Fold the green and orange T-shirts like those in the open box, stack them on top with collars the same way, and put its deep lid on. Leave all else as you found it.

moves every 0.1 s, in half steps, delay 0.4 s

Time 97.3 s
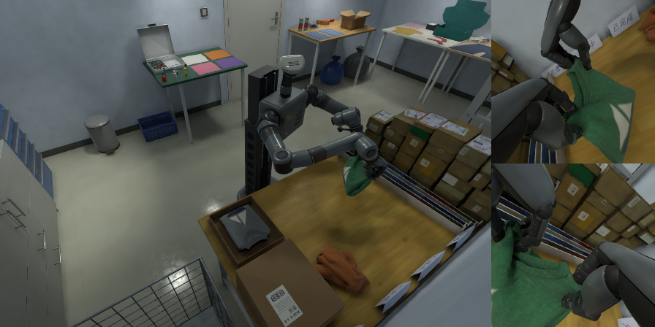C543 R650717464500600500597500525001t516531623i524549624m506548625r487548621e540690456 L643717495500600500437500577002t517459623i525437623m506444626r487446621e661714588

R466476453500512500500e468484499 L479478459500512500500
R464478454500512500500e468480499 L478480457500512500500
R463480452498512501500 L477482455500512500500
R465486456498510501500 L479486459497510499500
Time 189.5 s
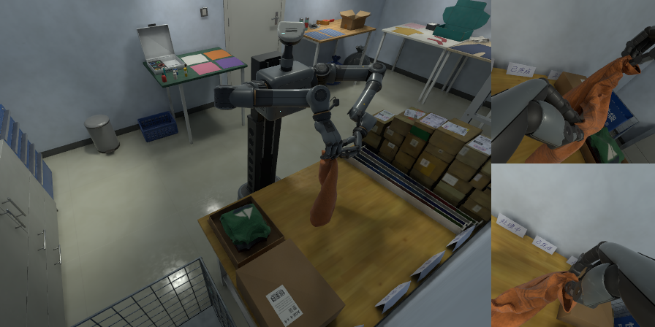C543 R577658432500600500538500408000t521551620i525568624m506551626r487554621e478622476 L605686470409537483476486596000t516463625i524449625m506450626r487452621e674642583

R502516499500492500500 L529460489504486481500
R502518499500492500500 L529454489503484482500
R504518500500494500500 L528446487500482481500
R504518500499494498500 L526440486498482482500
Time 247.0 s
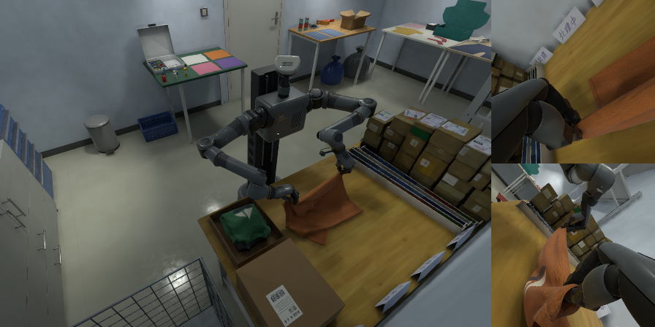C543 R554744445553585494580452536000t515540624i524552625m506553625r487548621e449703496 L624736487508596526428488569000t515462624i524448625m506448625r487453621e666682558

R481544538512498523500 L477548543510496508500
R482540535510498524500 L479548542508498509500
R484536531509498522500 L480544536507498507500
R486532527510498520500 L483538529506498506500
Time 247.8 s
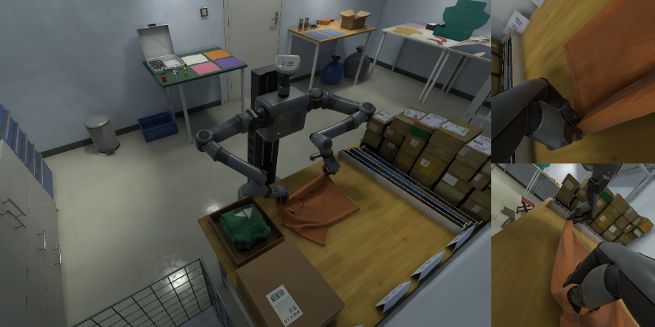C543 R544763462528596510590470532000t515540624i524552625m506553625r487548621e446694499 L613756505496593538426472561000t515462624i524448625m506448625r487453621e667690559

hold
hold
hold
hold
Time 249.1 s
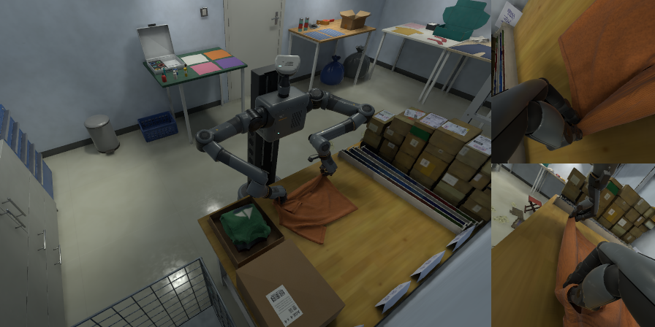C543 R542766464521597513592476532000t515540624i524552625m506553625r487548621e446693498 L611760508494592539426470560000t515462624i524448625m506448625r487453621e667692560

R504504495495500503500 L520514471483508496500
R503504493495500503500 L518518472483508496500
R502504496495500503500 L516520476486506497500
R502506496495500503500 L513520480489506497500
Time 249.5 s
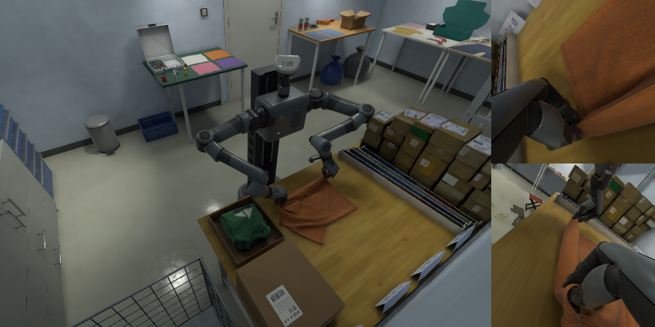C543 R543766463520597511592478532000t515540624i524552625m506553625r487548621e447693497 L614761503497594534428475564000t515462624i524448625m506448625r487453621e667693560

L509518485492504498500
R501502497497500502500 L505514490494502499500
L502508496
hold
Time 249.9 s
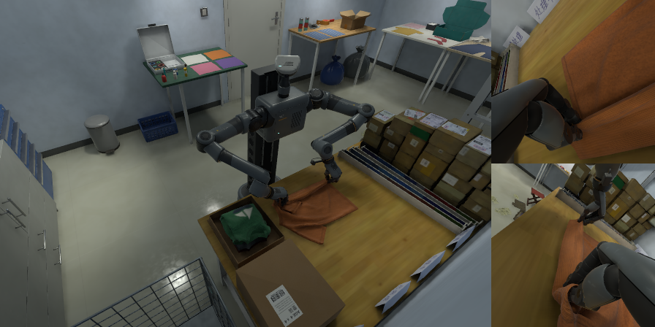C543 R543767462517598507592481533000t515541624i524552625m506553625r487548621e447693497 L618765497502597523431484570000t515462624i524448625m506448625r487453621e668693562

hold
hold
Rt505527488i499483493m500492496r500502500 Lt505474488i499515493m500506496r500497500
Rt503508496i500499498m500504499r499507500 Lt503491495i500501498m500495499r499493500
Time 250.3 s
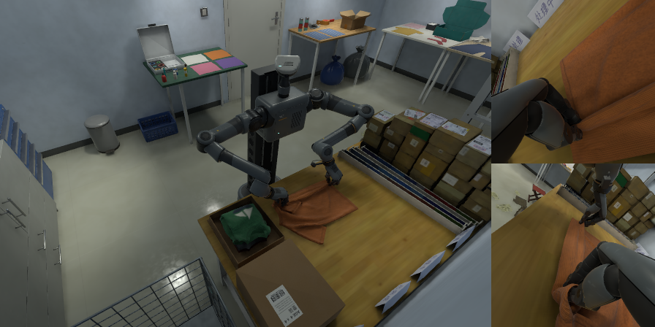C543 R544768461516599506593483533000t515541624i524552625m506553625r487548621e448693496 L619768495503598520432487572000t515462624i524448625m506448625r487453621e668695562

Rt502486500i502516500m500517501r498523500 Lt502511500i502484500m500487500r498475502
Rt503480500i502521499m500521500r498524500 Lt501519501i502480500m500483501r498474502
Rt502476500i502520499 Lt501521501i502481500m500487500r498483500
Rt500487500i501510499m500507499r499508500 Lt500511500i501490499m500490500r500495498
Rt500495500i500503500 Li500497500
Rr500501500
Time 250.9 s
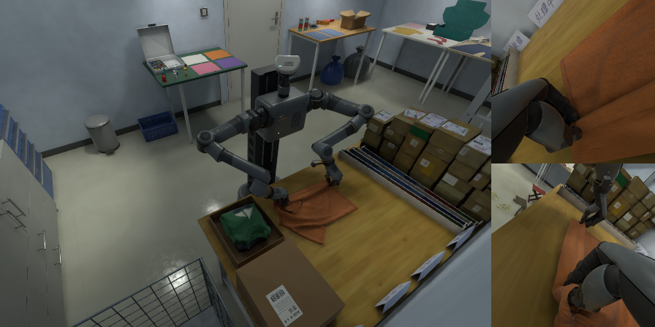C543 R543768461516599506593483533002t515540623i524556625m506560625r487557621e448693496 L619768495503598520432487572002t516462622i524444625m506442624r486442622e668695562

Rt500501500
Lt500499500
hold
hold
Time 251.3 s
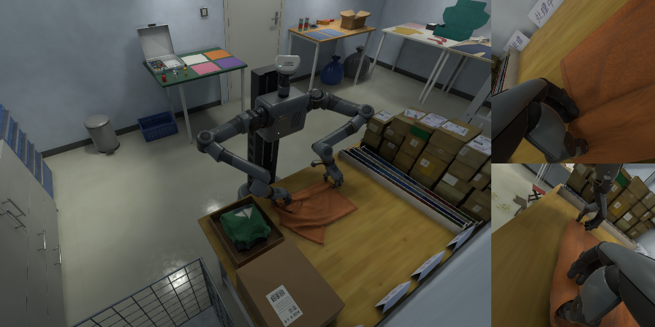C543 R543768461516599506593483533040t517518624i526575624m506575624r485575621e448693496 L619768495503598520432487572038t517481623i526426625m506427624r485426621e668695562

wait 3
R497498499 L501498497
R498498501499500503500
R500500500496500509500 L500500500
R492496495495502518500 L505498492496502498500
R475488487493504523500 L514496477492504495500
R472480482492508521500 L523490465491506496500
R485470483495516515500 L524484459489506497500
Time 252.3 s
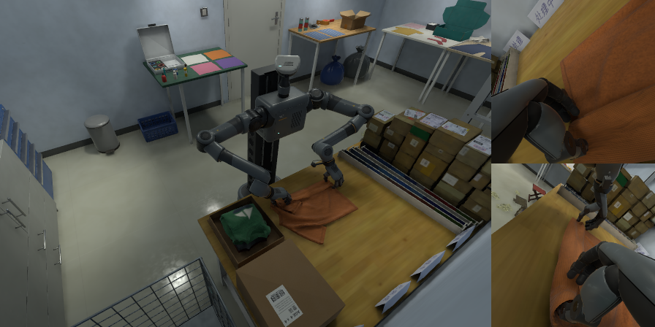C543 R543768461515599505593484533039t517519624i526575625m506575624r485575621e448692496 L619768495503598520432487572037t517480623i526426625m506426625r485426621e668695562

R503458482499522506500 L524474459489508497500e502480499
R520448471500526500500 L521466466492508498500
R533448463501528497500e506492491 L517462471494508499500
R540452454501528497500 L515464472494508499500
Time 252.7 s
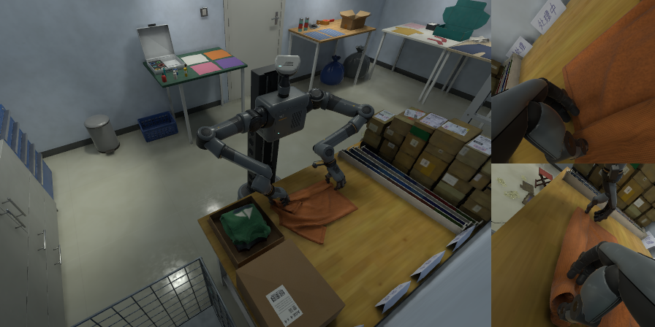C543 R539765458501600500595499531039t517519624i526575625m506575624r485575621e449685495 L622767490506599516433492574037t517480623i526426625m506426625r485426621e668694562

R540468454501528497500 L514472473496508500500
R539486457499530498500 L514484473497508502500
R540496458499530498500 L515488472497506502500
R540500458499528498500 L516492473498504501500
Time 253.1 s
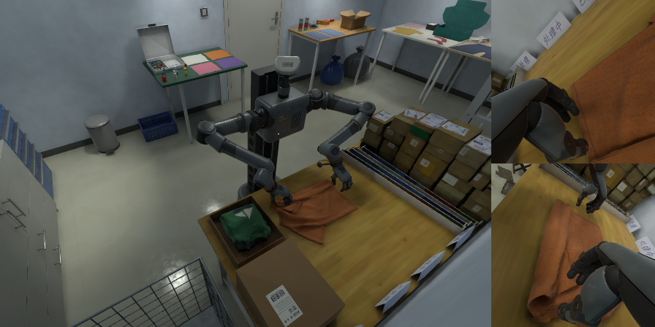C543 R542755452499600500599501512039t517519624i526575625m506575624r485575621e450679495 L627760482508599509438498578037t517480623i526426625m506426625r485426621e669690563

R539500457499528498500 L515492474499504503500
R541500456500528500500 L512494474498506504500
R542502455500528500500 L513494475497506502500
R545502455497528499500 L513494475498506501500
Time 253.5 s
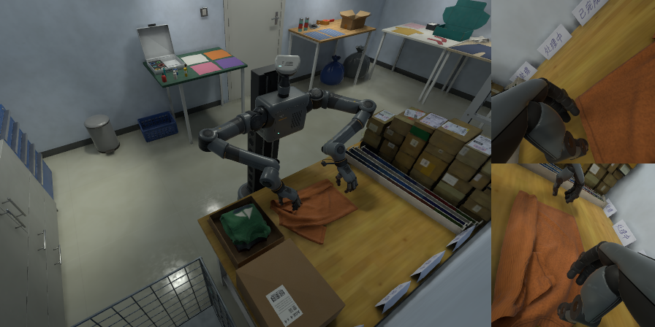C543 R551750443500600500599500490039t517519624i526575625m506575624r485575621e453688490 L630756476508600506442500582037t517480623i526426625m506426625r485426621e669687563

R544502454497528499500 L513494475499504503500
R545502451500530500500 L513494475499504503500
R547504451500530500500 L511496476497506502500
R549506450499528498500 L511498476497506502500
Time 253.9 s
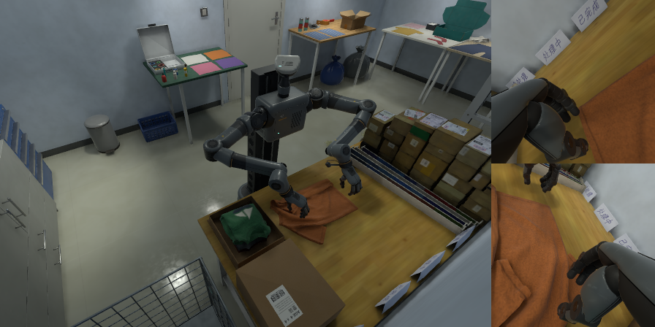C543 R560751433500600501595500469039t517519624i526575625m506575624r485575621e459698484 L633754470506600504446500584037t517480623i526426625m506426625r485426621e669687563

R547506451499526498500 L511498479498506501500
R542506455498524501500 L507498481499504503500
R534506464498520501500 L508498486499502503500
R526504474499514498500 L505500490498502501500
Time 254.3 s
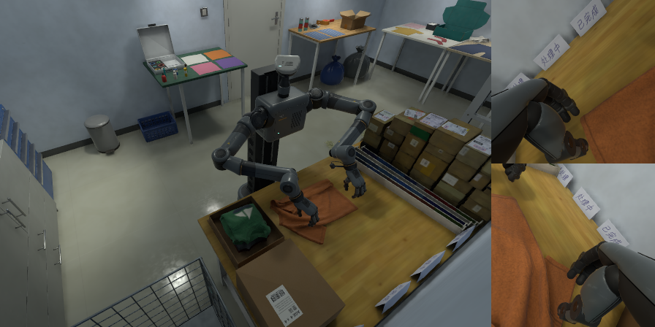C543 R571751423500600501586501449039t517519624i526575625m506575624r485575621e470706477 L636753465505600503449500586037t517480623i526426625m506426625r485426621e668687562

R514502484499508498500
R505500492
L500498500
hold
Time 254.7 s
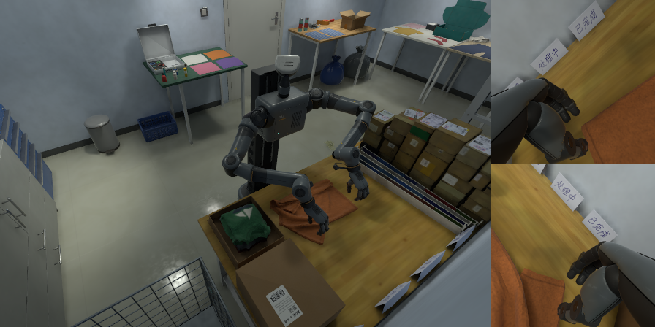C543 R581752413500600500575500434039t517519624i526575625m506575624r485575621e483711472 L638753460503600502452499588037t517480623i526426625m506426625r485426621e668688561

L500500500
hold
hold
L498500501
